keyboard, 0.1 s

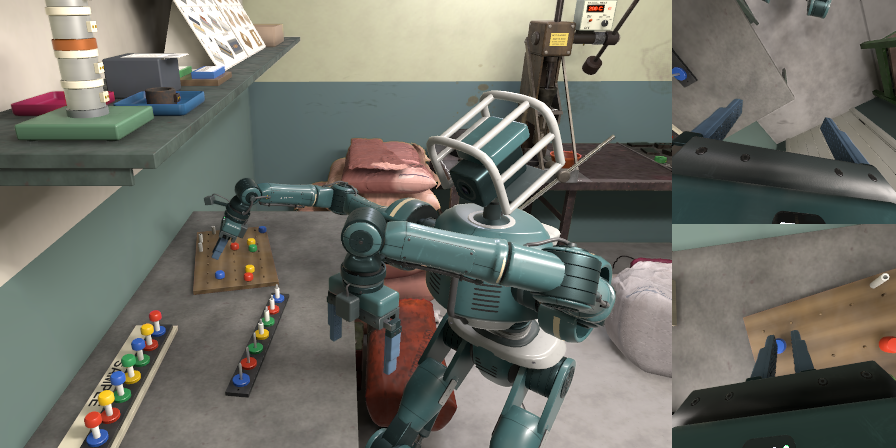R -347 663 1331, -49 87 -6, -13 -1 99, 21. L 40 520 691, 0 100 0, 70 0 -72, 110. Base. Camera 752, 0 40 92, 100 0 0

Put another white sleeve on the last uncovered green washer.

R> a11 f1 w20 j1
